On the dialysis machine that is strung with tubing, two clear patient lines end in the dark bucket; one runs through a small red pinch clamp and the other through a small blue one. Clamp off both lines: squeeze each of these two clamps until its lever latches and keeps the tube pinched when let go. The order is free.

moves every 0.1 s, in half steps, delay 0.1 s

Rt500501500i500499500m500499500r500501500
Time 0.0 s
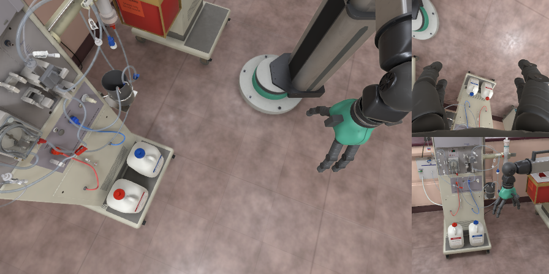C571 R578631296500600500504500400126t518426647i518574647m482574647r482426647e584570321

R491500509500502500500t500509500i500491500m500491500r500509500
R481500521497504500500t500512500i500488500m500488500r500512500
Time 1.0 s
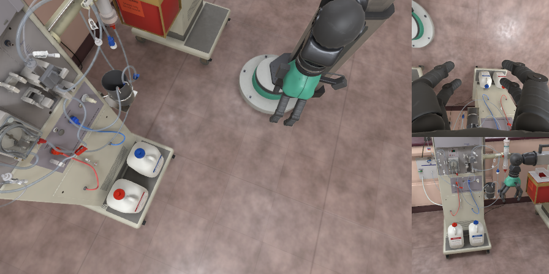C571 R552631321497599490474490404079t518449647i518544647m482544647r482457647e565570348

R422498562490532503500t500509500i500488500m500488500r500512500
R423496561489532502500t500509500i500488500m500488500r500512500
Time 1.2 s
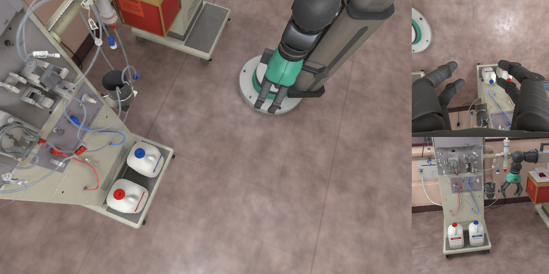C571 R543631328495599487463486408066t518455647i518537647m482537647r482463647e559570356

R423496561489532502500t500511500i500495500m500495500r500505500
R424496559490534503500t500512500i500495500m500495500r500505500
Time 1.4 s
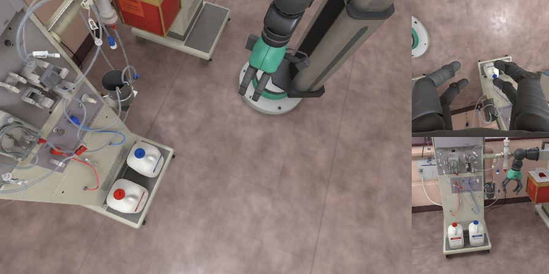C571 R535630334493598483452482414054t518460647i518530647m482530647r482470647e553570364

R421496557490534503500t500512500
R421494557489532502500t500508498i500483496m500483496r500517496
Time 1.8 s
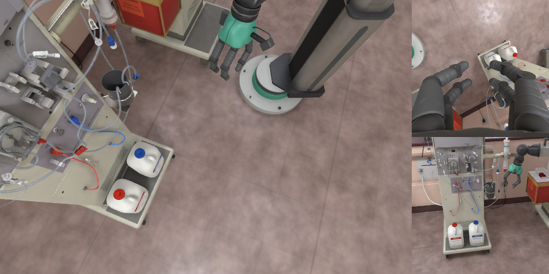C571 R517629347487597477432475431031t518474646i518520645m482520645r482480645e542570379

R418494554490532503500
R418494554490532503500
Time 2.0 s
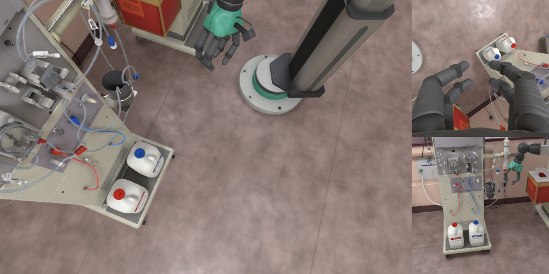C571 R507629353484596475424472441035t518474646i518524647m482524647r482476647e536570385

R417494552490530503500i500501500m500501500r500499500
R417494552490528503500
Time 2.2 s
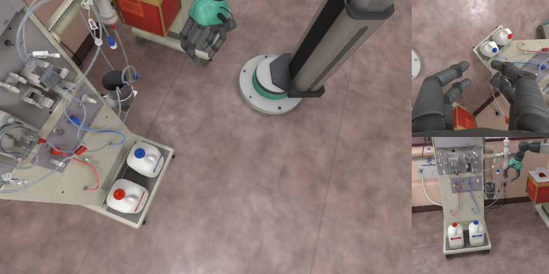C571 R498628359480594474418469452036t518474646i518526647m482526647r482474647e530570391

R418494550492526501500
R424496545494522501500
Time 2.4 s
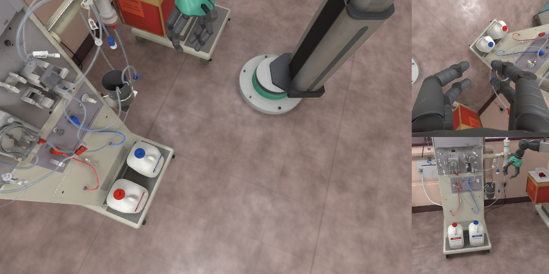C571 R488627365476593473414467462036t518474646i518526647m482526647r482474647e524570397

R438496532496516502500
R455498522496512502500
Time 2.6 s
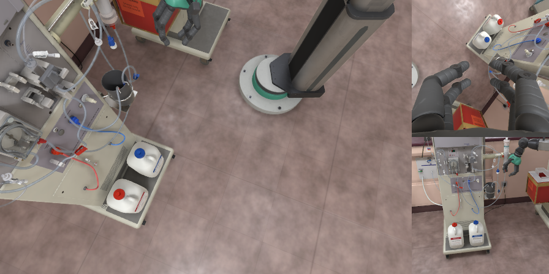C571 R480627369474593472411466470036t518474646i518526647m482526647r482474647e518570401

R474498513
hold
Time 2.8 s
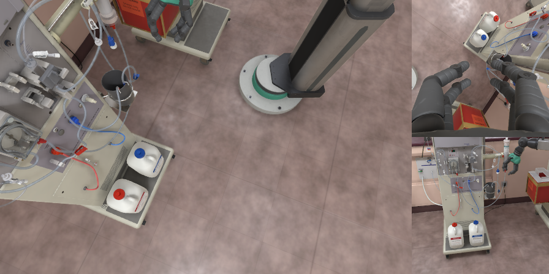C571 R476627372473592472410465474036t518474646i518526647m482526647r482474647e513570403

hold
hold
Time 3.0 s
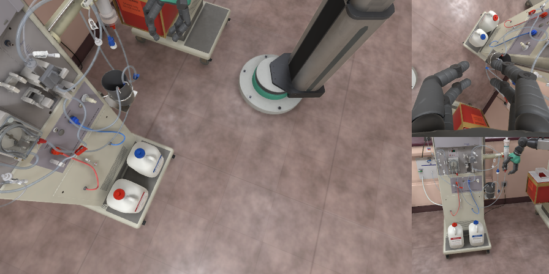C571 R475627372473592472410465474036t518474646i518526647m482526647r482474647e513570403

R500502500
R500508500e500508500
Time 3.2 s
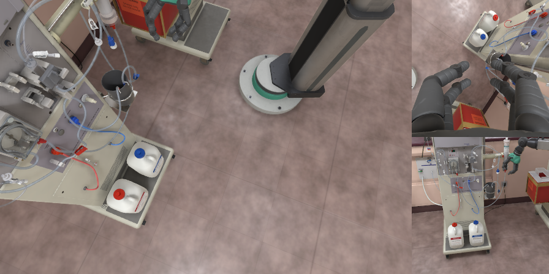C571 R475627372473592472410465474036t518474646i518526647m482526647r482474647e513570403

R500518500e500516500
R500526500e500526500
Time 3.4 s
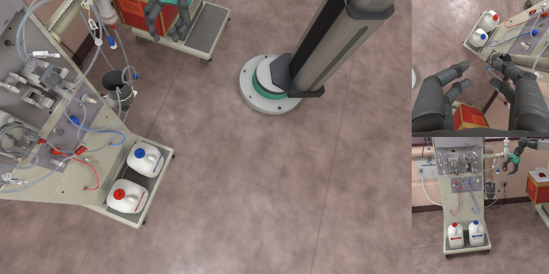C571 R475628372473592472410465474036t518474646i518526647m482526647r482474647e513571403

R500532500e500532500
R500540500e501538498
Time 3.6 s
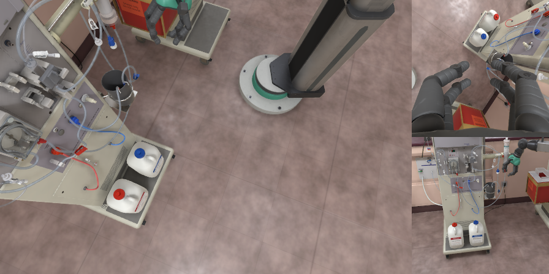C571 R475631372473592472410465474036t518474646i518526647m482526647r482474647e513573403

R500548500e500542497
R500554500e496544495
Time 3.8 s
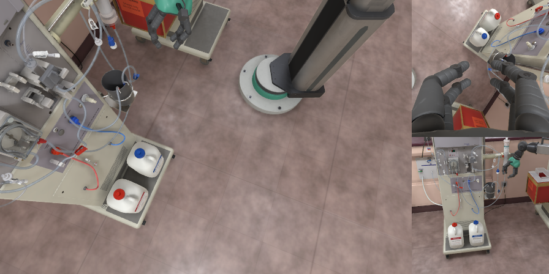C571 R475636372473592472410465474036t518474646i518526647m482526647r482474647e513578403

R500558500e495542494
R500552500e498542496
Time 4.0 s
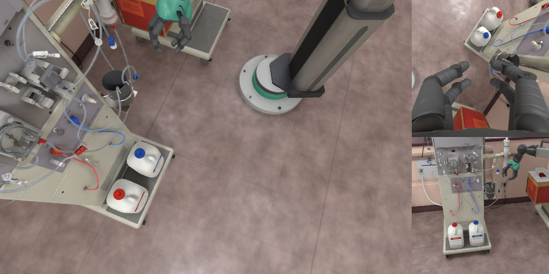C571 R475641372473593473410466473036t518474646i518526647m482526647r482474647e512583403

R500552500e500542500
R500554500e498542499
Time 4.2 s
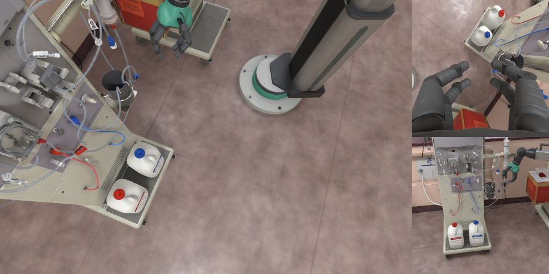C571 R475646372473593473410466473036t518474646i518526647m482526647r482474647e512588403

R500554500e498542499
R500554500e500542500
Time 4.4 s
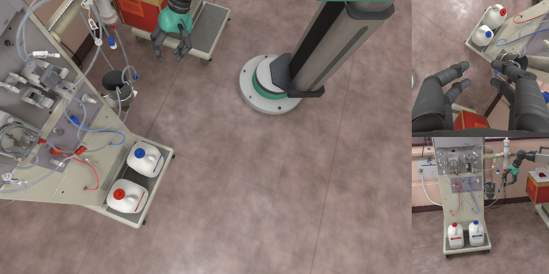C571 R475651372474593473410467473036t518474646i518526647m482526647r482474647e512593403

R500554500e500542500
R500554500e500542500
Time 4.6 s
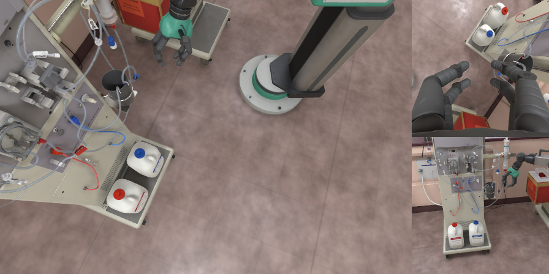C571 R475657372474593473410467473036t518474646i518526647m482526647r482474647e512600403

R500554500e500542500
R500554500e500542500
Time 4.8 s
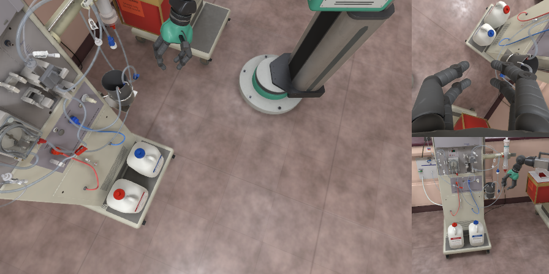C571 R476661372474593473410467473036t518474646i518526647m482526647r482474647e512603403

R500554500e500542500
R500554500e500542500
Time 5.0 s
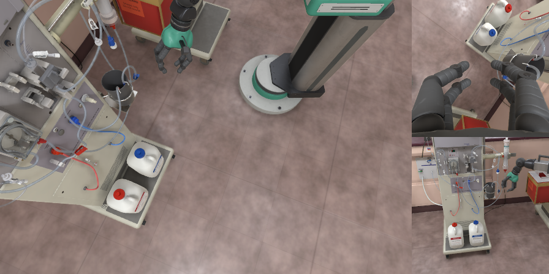C571 R475666372474593473410467473036t518474646i518526647m482526647r482474647e512608403

R500554500e500542500
R500552500e500542500
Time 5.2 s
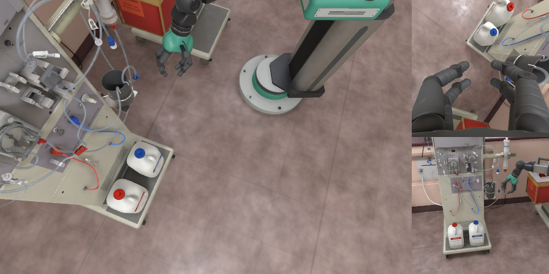C571 R475671372474593473410467473036t518474646i518526647m482526647r482474647e512613403

R500552500e500542500
R500554500e498542499
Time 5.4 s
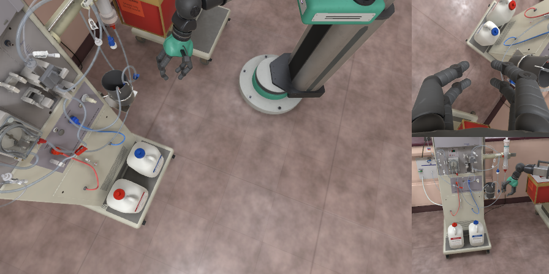C571 R475676372473593473410466473036t518474646i518526647m482526647r482474647e512618403

R500554500e498542499
R500554500e500542500
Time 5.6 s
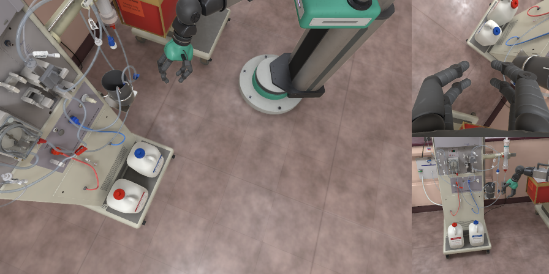C571 R475681372474593473410467473036t518474646i518526647m482526647r482474647e512623403

R500554500e498542499
R500554500e500542500
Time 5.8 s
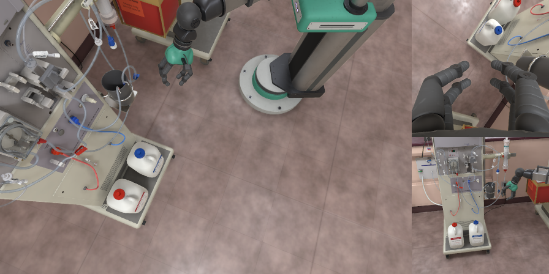C571 R475687372474593473410467473036t518474646i518526647m482526647r482474647e512630403

R500554500e500542500
R500552500e500542500
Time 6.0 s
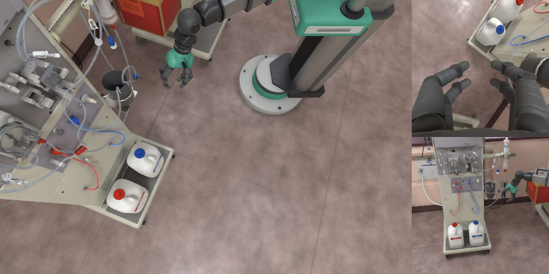C571 R475691372474593473410467473036t518474646i518526647m482526647r482474647e512633403

R500548500e502542501
R500540500e505542503
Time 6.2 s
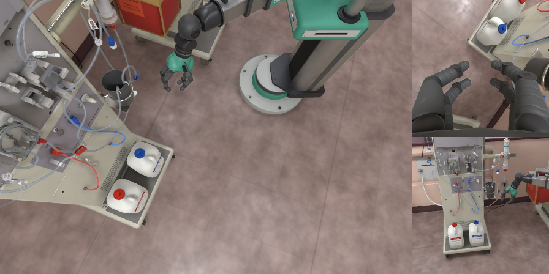C571 R475696372473593473410466473036t518474646i518526647m482526647r482474647e512638403

R500530500e505532503
R500518500e502518501
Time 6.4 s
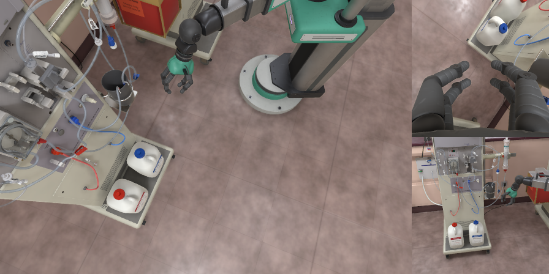C571 R475700372473592472410465474036t518474646i518526647m482526647r482474647e513643403

R499508502e500508500
hold
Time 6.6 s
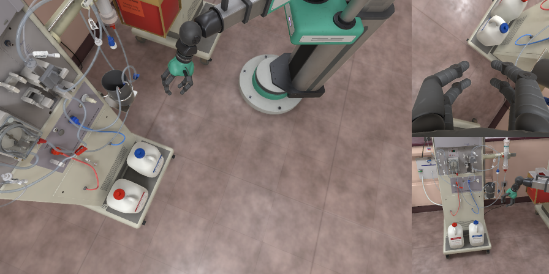C571 R475702372472592472410465474036t518474646i518526647m482526647r482474647e513645403

hold
R500498500
R493494507495502504500
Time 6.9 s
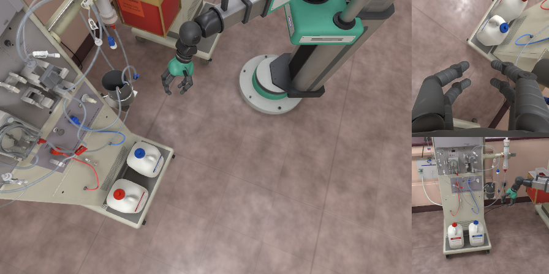C571 R475702372472592472410465474036t518474646i518526647m482526647r482474647e513645403

R482490515490502508500
R471482524482504512500
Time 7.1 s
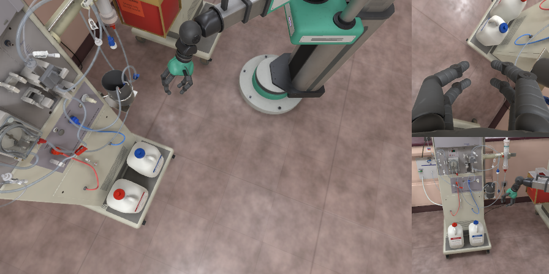C571 R475701372471591471410464475036t518474646i518526647m482526647r482474647e513645405

R459474530475506514500
R451468539474506516500
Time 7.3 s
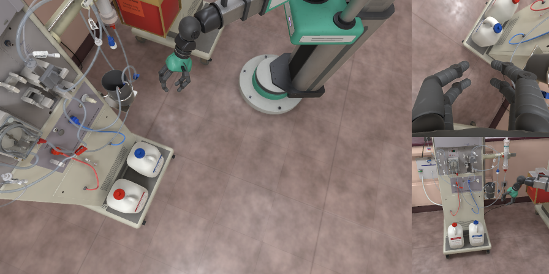C571 R471699375467588466412459478036t518474646i518526647m482526647r482474647e512645409

R444464544473508518500
R439458548471510516500
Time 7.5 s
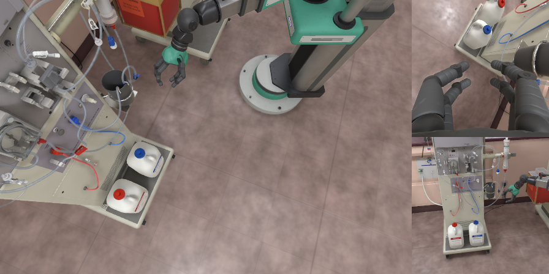C571 R466696379462582458414452485036t518474646i518526647m482526647r482474647e511645417

R435456550470510515500
R435460547474512513500
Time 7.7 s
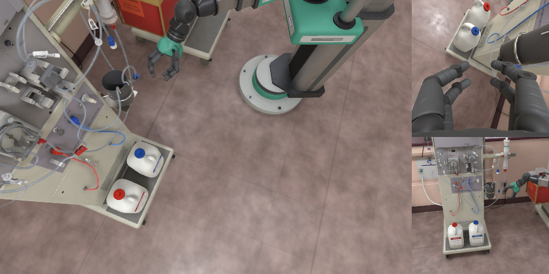C571 R459691384455575451416446494036t518474646i518526647m482526647r482474647e509645425

R440466541478512511500
R451478521485508507500
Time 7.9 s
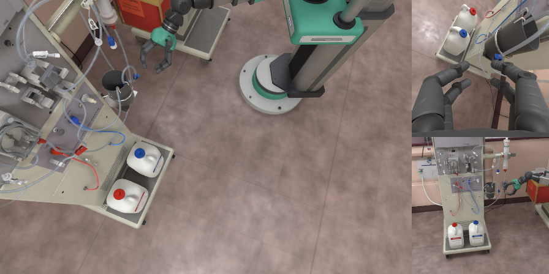C571 R451686389449567445419441503036t518474646i518526647m482526647r482474647e506645432

R465490507494504501500
R483498500
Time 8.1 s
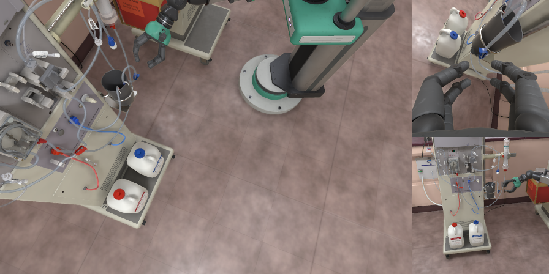C571 R446683392446562443421440510036t518474646i518526647m482526647r482474647e502645435

R496500499500502500500
hold
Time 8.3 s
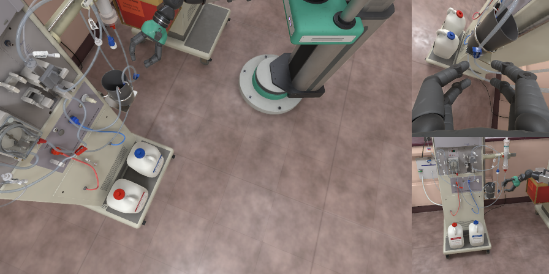C571 R443683392446562443421440510036t518474646i518526647m482526647r482474647e500645435

R500500500
R500502497
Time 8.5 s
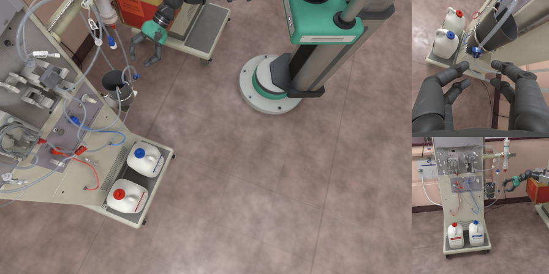C571 R443683392445562444421440511036t518474646i518526647m482526647r482474647e500645435

R494508488504500498500
R489516478509500494500
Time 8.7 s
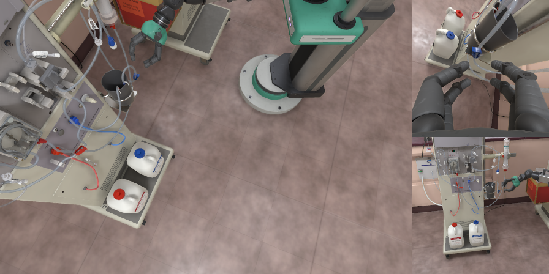C571 R443683392445562444421440511036t518474646i518526647m482526647r482474647e500645435

R485520472512502494500
R485520472513502492500
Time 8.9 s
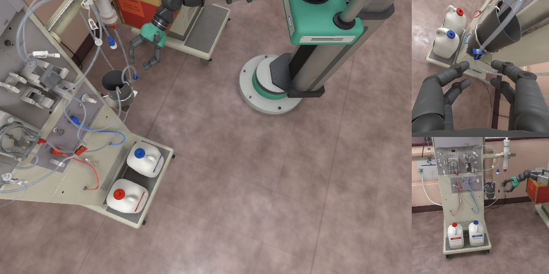C571 R442686388447565446419441509036t518474646i518526647m482526647r482474647e497645429

R486518475512500494500
R488516479509500494500t500504500i500495500m500495500r500505500
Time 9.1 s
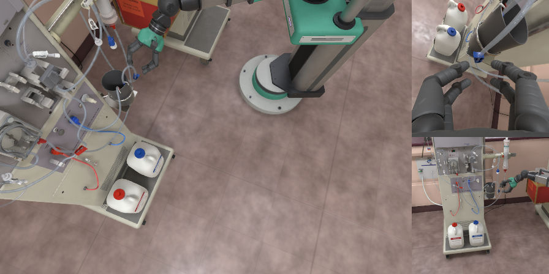C571 R440687386448568449418443507036t518474646i518526647m482526647r482474647e496645427

R492512484509500494500
R494510488506500495500t500504500i500495500m500495500r500505500
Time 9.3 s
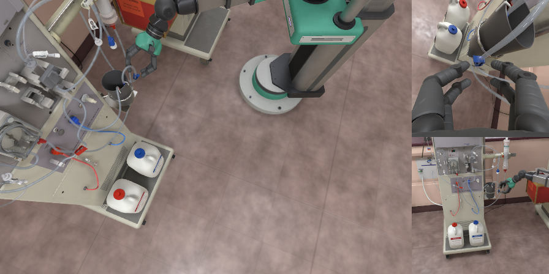C571 R439689384449571452417445505035t518475646i518525647m482525647r482475647e493645424

Rt500504500i500495500m500495500r500505500
R498502499t500504500i500495500m500495500r500505500
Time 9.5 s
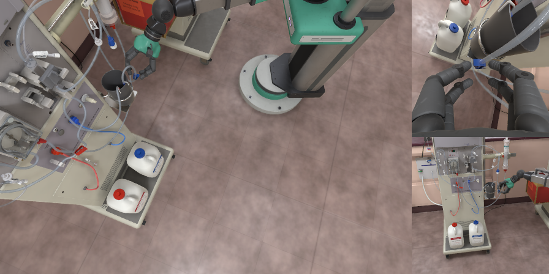C571 R438690382451574454416446503028t518478646i518522647m482522647r482478647e491645421

Rt500504500i500495500m500495500r500505500
Rt500504500i500495500m500495500r500505500
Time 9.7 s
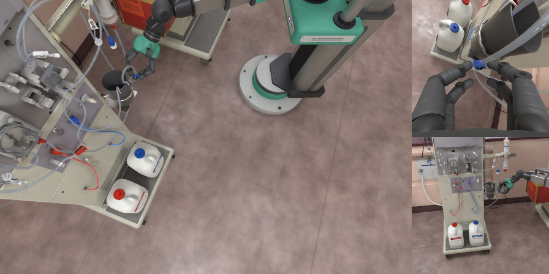C571 R438690382451574454416447503022t518481646i518519647m482519647r482481647e491645421

Rt500504500i500495500m500495500r500505500
Rt500504500i500495500m500495500r500505500
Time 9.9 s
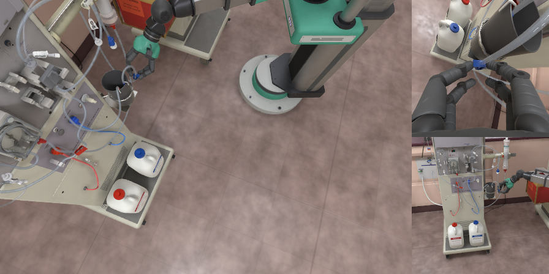C571 R438690382451574454416446503017t518483646i518516647m482516647r482484647e491645421

Rt500499500i500499500m500494500r500506500
Rt500499500m500494500r500506500
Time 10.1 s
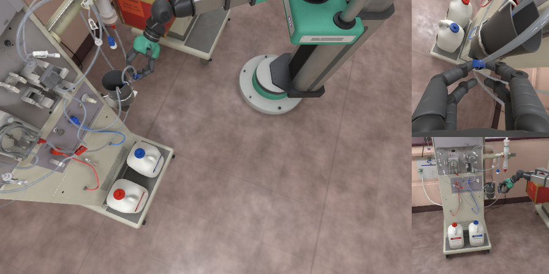C571 R438690382451574454416446503015t518484647i518515647m482513647r482487647e491645421

Rm500494500r500506500
Rt500501500i500497499r500503500
